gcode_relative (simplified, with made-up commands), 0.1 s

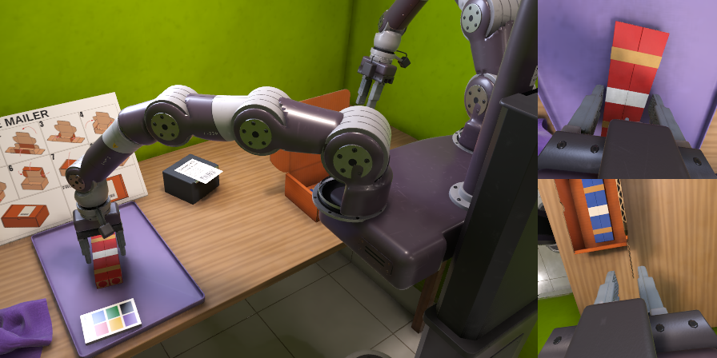R 472 -240 230, -1 26 -97, 100 3 0, 30. L 464 549 34, 1 0 -100, -19 -98 0, 66. Base. Camera -407 669 790, 69 -46 -56, -54 -84 2

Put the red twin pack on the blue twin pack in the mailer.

T2 G91 G1 X0.7 Y-0.2 Z-0.6 A0.1 B0.2 C0.0 S63.0
